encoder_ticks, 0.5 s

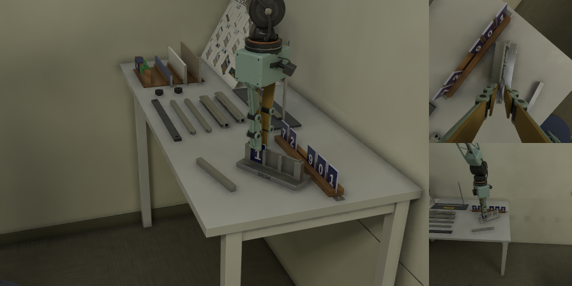R joints 15 55 91 0 34 -136, 860 -230 887, 0 0 -100, -86 -51 0, 20. Torso joints 228. Camera 360 -1390 1485, 28 86 -44, 95 -31 0
2224,2677,3079,2046,2435,501,20,228

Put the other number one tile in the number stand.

2225,2666,3077,2046,2447,503,20,228
